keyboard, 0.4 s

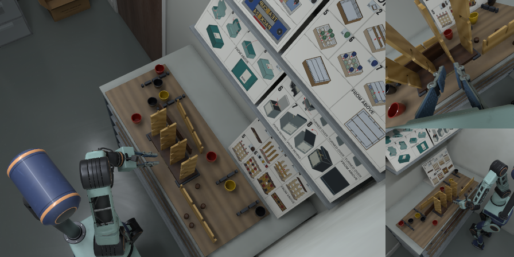R -69 1594 590, 74 62 25, 22 12 -97, 24. Base. Camera 1744, 6 90 43, 100 -7 0

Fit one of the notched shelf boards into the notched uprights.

> d28 r8 s57 i2 e14 j8
